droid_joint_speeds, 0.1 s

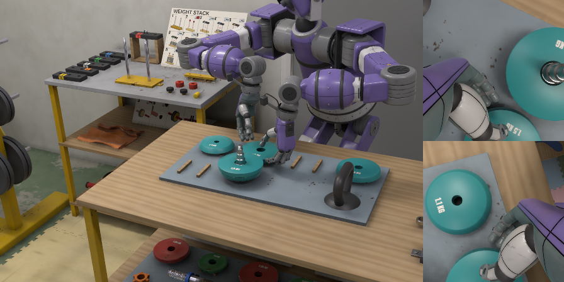R joints 114 26 -89 125 -106 91 39, 419 14 67, 43 55 -71, -29 -66 -69, 35, tips 15 22 125, 21 72 126, 4 72 125, -13 73 121. L joints 120 59 -94 119 86 -76 142, 466 148 66, 0 -70 -71, -18 -70 69, 37, tips 15 -20 125, 21 -72 126, 4 -73 125, -12 -73 122. Torso joints 362. Base. Camera 1576 1154 831, -60 -68 -43, -74 68 -4

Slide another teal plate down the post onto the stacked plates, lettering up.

[-0.12, 0.03, -0.10, -0.01, -0.17, -0.07, -0.01, 0.71, 0.005, 0.051, -0.010, 0.000, -0.030, -0.010, 0.000, 0.000, 0.000, 0.000, 0.000, 0.000, -0.12, -0.01, -0.05, -0.02, -0.13, 0.11, 0.01, 0.69, 0.000, -0.027, -0.005, 0.000, 0.015, -0.005, 0.000, 0.000, 0.000, 0.000, 0.000, 0.000, 0.000, 0.000, 0.000, 0.00]
